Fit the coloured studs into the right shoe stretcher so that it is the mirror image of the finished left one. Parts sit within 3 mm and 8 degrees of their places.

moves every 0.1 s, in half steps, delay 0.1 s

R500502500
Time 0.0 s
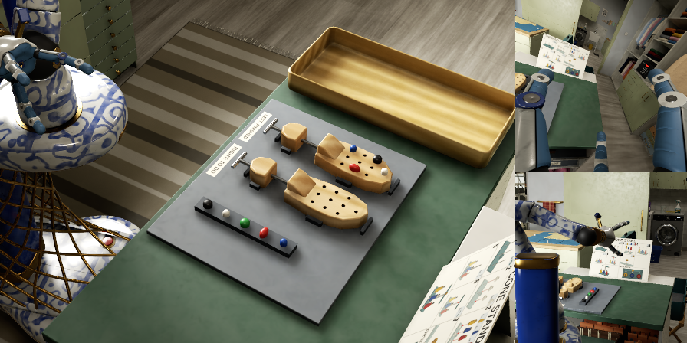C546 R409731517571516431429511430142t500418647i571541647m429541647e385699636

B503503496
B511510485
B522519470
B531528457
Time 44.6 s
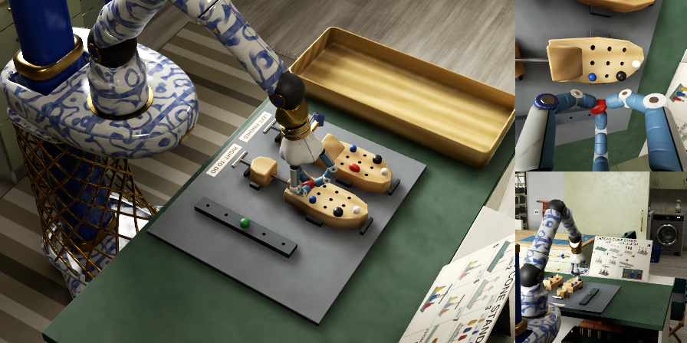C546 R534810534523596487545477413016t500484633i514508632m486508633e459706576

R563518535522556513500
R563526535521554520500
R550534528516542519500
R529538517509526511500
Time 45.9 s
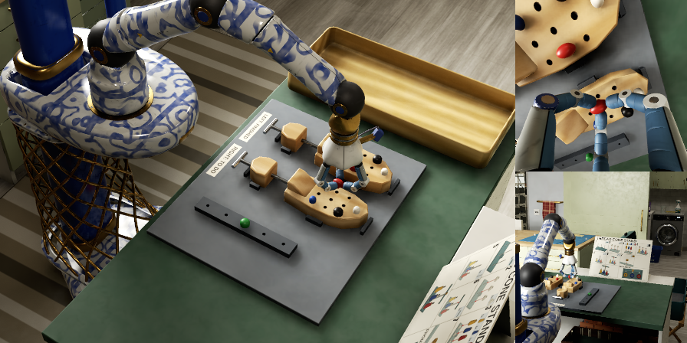C546 R550820543503600498497498400016t500484633i514508632m486508633e481725577

R498510501
R498512501500496500500
R500512500
R500512500500500500500m503497498
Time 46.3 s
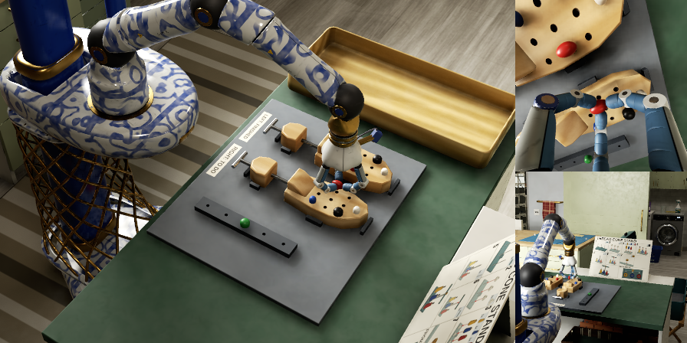C546 R550822543503600498500498400016t500484633i514508632m486508633e482725577

R500512500
R500510500
R500508500
R500506500
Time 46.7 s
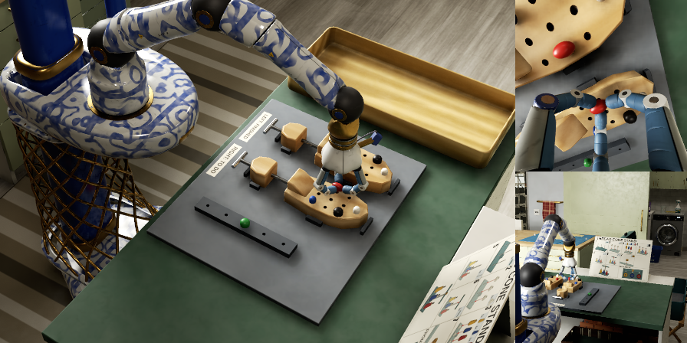C546 R550823543503600498499498400016t500483633i514508632m486508633e482726577

R500506500
R499508498
R499510498
R500510500
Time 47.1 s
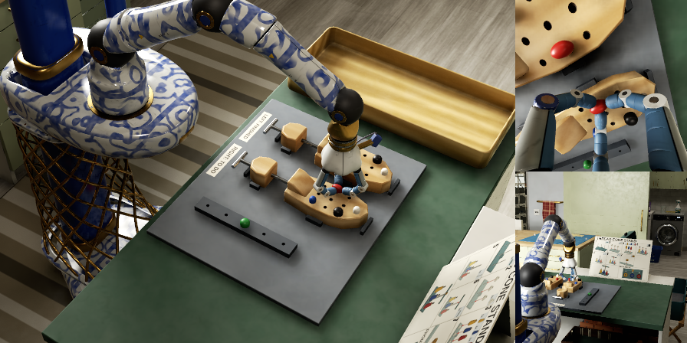C546 R550824543503600498499498400016t500483633i514508632m486508633e482726577

R500512500
R500510500
R500506500
hold
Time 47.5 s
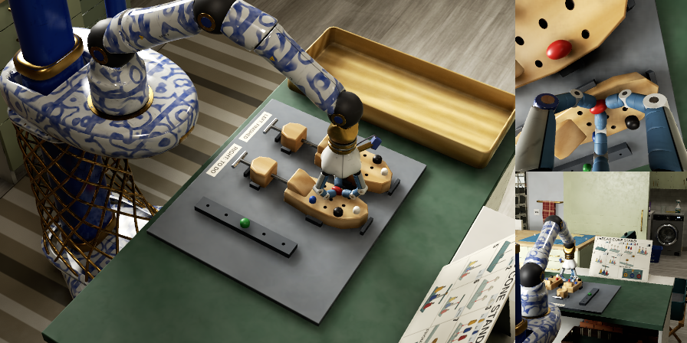C546 R550826543503600498499498400016t500483633i514508632m486508633e483727577

hold
R500502500i499499500m502498499
Rt500501500m501499500
Rt500499500i501500500m499500500
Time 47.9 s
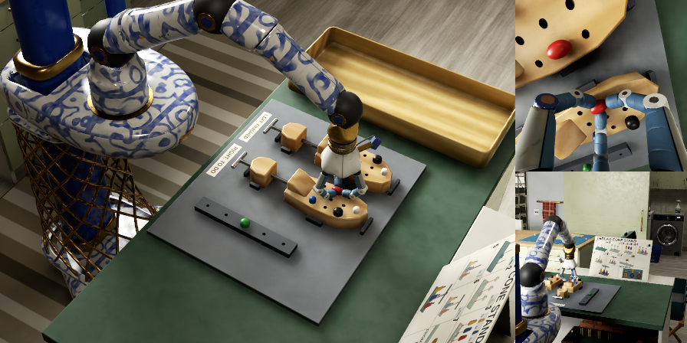C546 R550826543503600498499498400017t500483633i514508633m486508633e483727577

Rt500498500i501501500m499501500
R500502500t500497500i502501500m498501500
Rt500497500i503502500m497502500
R500500500t500494500i506504500m493504500
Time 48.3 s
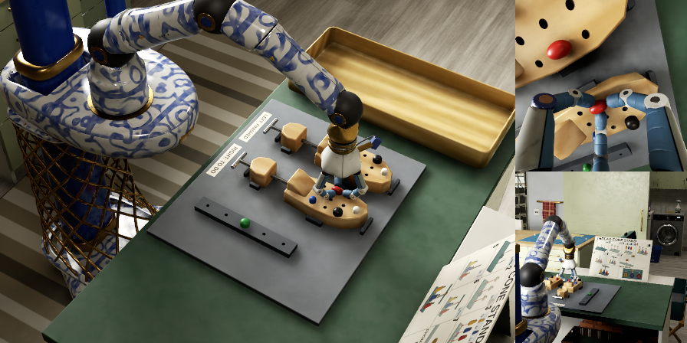C546 R550826543503600498499498400020t500481633i515508633m485508633e483727577

R500496500m495503500
R500486500
R498476501m499501500
R497464502
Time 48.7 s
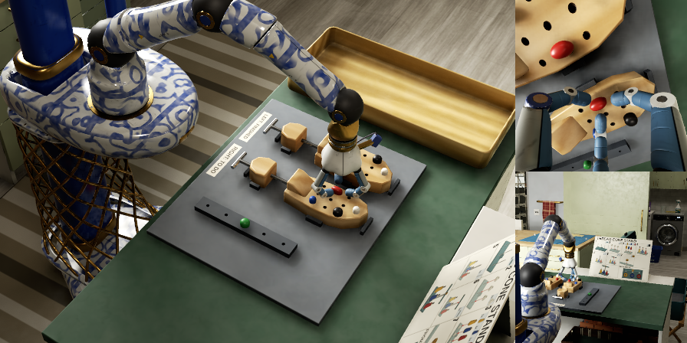C546 R550824543503600498499498400032t500476633i521512633m479512633e482726577

R493452504498500497500
R480434510495500487500
R464420517490500480500
R447416525487500475500
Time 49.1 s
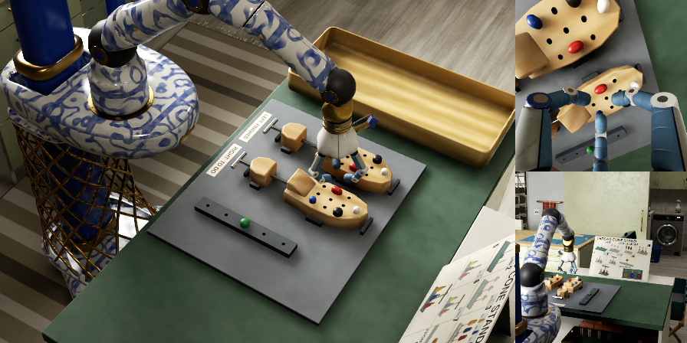C546 R547811545510599495499495400033t500475633i521512633m479512633e476718580

R439426530485500472500
R433434533486500473500
R433442533488500479500
R448458526493500488500
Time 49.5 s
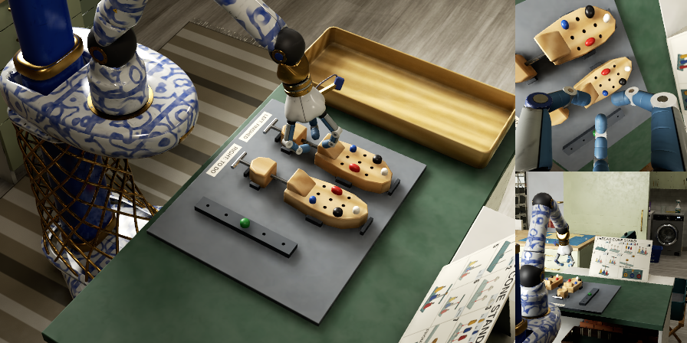C546 R536795550529595485497485401033t500475633i521512633m479512633e454698592

R465474519
R484490508
hold
R500502500
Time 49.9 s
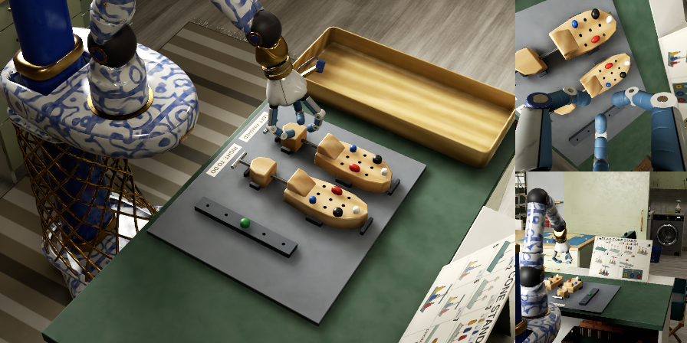C546 R527788554535592482496482402033t500475633i521512633m479512633e442693598

R500502500500500500500
hold
hold
hold
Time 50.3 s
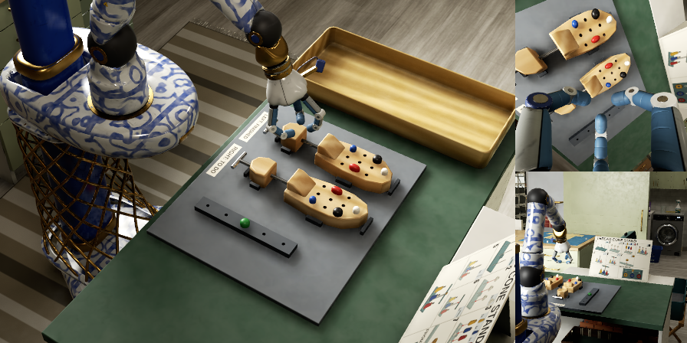C546 R527788554534592482496482402033t500475633i521512633m479512633e442693598

hold
hold
hold
hold
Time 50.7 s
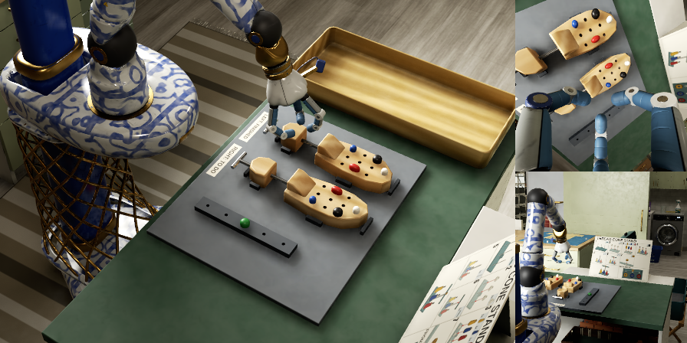C546 R528788554534592482496482402033t500475633i521512633m479512633e442693598

hold
hold
hold
hold
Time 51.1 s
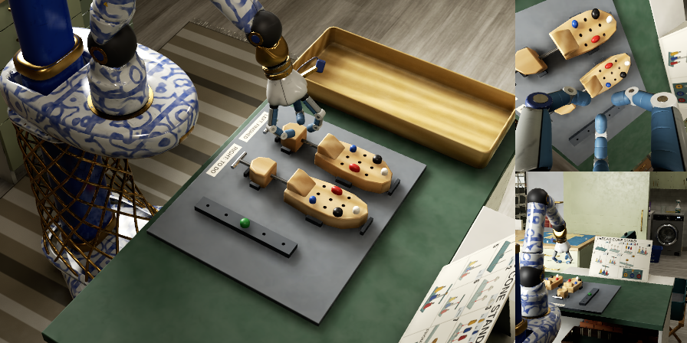C546 R528788554534592482496482402033t500475633i521512633m479512633e442693598

done
